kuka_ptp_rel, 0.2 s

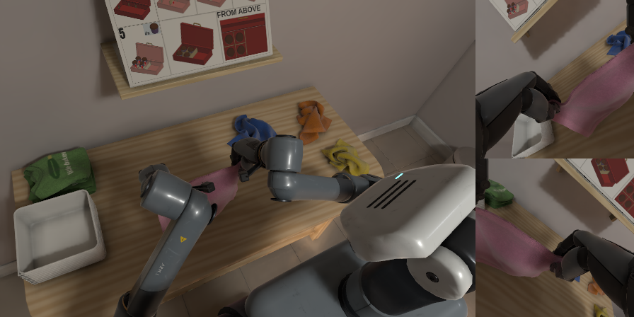R joints 29 34 -45 140 16 -110 67, 445 -58 1052, 0 4 -100, 100 0 0, 0, tips 15 44 121, 24 56 124, 6 56 124, -13 51 121. L joints 14 31 -25 144 15 -108 43, 453 152 1059, 1 0 -100, -100 3 -1, 0, tips 16 -44 121, 24 -57 124, 6 -56 124, -13 -52 121. Torso joints 709. Base. Camera 66 227 1757, 48 -34 -81, -46 -88 10

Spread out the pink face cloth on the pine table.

R: PTP_REL {A1 0.97, A2 -0.22, A3 -0.81, A4 -0.14, A5 -0.37, A6 -1.67, A7 0.26}
L: PTP_REL {A1 -0.18, A2 -0.04, A3 -0.63, A4 -0.03, A5 -1.13, A6 -0.26, A7 0.52}
